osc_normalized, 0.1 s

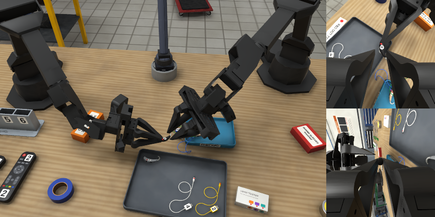R 400 -53 103, 18 96 -22, 0 -23 -97, 8. L 402 -12 117, 8 -64 -77, -96 -24 10, 20. Camera 826 -71 633, -71 6 -71, 9 100 -1

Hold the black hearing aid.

[0.000, 0.000, 0.000, 0.000, 0.000, 0.000, 0.89, 0.044, 0.029, 0.008, 0.067, -0.159, -0.235, 0.57]
